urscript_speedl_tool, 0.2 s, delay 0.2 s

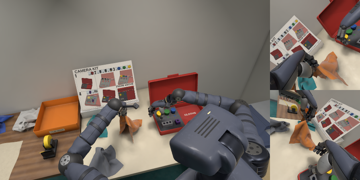R 72 838 722, -15 97 -19, -84 -2 54, 48, tips 14 16 125, 21 78 125, 4 79 125, -13 79 121, -28 81 109. L -120 789 700, 0 100 0, -4 0 -100, 0, tips 11 -50 120, 23 -54 125, 3 -58 126, -12 -50 122, -27 -52 109. Base. Camera 977, -4 64 76, 100 7 0

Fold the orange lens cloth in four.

speedl(in_tool([0.023, -0.025, -0.020, -0.17, 0.34, 0.32]), a=5) # right
rq_move(126) # right
set_thumb([0.000, 0.000, 0.000]) # right
set_index([0.000, 0.000, 0.000]) # right
set_middle([0.000, 0.000, 0.000]) # right
set_ring([0.000, 0.000, 0.000]) # right
set_little([0.000, 0.000, 0.000]) # right
speedl(in_tool([0.001, 0.022, -0.092, 0.00, 0.00, 0.00]), a=5) # left
rq_move(254) # left
set_thumb([0.000, 0.000, 0.000]) # left
set_index([0.000, 0.000, 0.000]) # left
set_middle([0.000, 0.000, 0.000]) # left
set_ring([0.000, 0.000, 0.000]) # left
set_little([0.000, 0.000, 0.000]) # left
set_base([0.000, 0.000, 0.00])
